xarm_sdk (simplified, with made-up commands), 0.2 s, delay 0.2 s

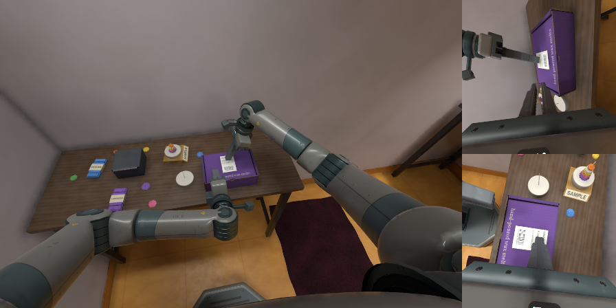R 678 -101 91, 0 34 -94, 100 1 0, 0. L 565 -32 141, 90 1 -43, -43 0 -90, 13. Base. Camera 130 -14 804, 62 -11 -78, -18 -98 0
right.set_servo_cartesian([678.4, -100.8, 90.8, 179.8, -19.8, 90.6])
right.set_gripper_position(0)
left.set_servo_cartesian([564.5, -32.0, 141.2, -115.3, 0.0, -89.6])
left.set_gripper_position(86)
base.move(0.0, 0.0, 0.0)

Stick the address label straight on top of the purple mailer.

right.set_servo_cartesian([642.9, -100.9, 97.2, 180.0, -19.8, 90.6])
right.set_gripper_position(133)
left.set_servo_cartesian([562.5, 15.1, 185.0, -115.3, 0.0, -89.1])
left.set_gripper_position(334)
base.move(0.1, 0.0, 0.0)
